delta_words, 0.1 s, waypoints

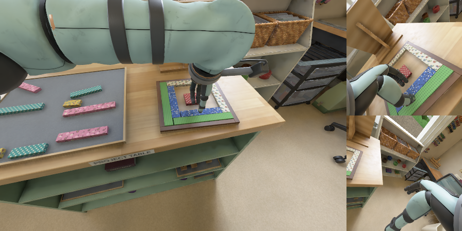R 333 108 81, -10 99 -1, 56 7 82, 81, tips 13 -10 103, 18 89 104, 3 90 105. L 71 260 258, 2 98 -21, 12 -21 -97, 30, tips 12 -18 104, 18 -60 105, 3 -61 105. Base. Camera 1092, 0 77 64, 100 0 0

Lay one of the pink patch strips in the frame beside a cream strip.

R right 0 tipaway 0 L left 62 up 12 near 13 tipnear 1 open 1t500500500i500501500m500500500 B500500500
